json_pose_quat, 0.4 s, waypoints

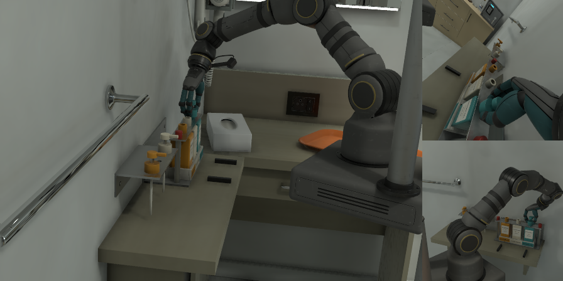R 529 62 142, 0 0 -100, -9 100 0, 24, tips 13 20 104, 17 56 105, 4 57 105. Base. Camera -360 1397 571, 50 -81 -30, -84 -54 5
{"arm": {"position": [0.529, 0.062, 0.142], "rotation": [0.001, 0.046, -0.999, 0.000], "gripper": 0.024, "thumb": [0.013, 0.020, 0.104], "index": [0.017, 0.056, 0.105], "middle": [0.004, 0.057, 0.105]}, "base": [0.000, 0.000, 0.000]}

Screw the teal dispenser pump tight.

{"arm": {"position": [0.530, 0.063, 0.142], "rotation": [0.002, -0.418, -0.908, 0.000], "gripper": 0.009, "thumb": [0.015, 0.044, 0.095], "index": [0.017, 0.040, 0.099], "middle": [0.004, 0.049, 0.102]}}
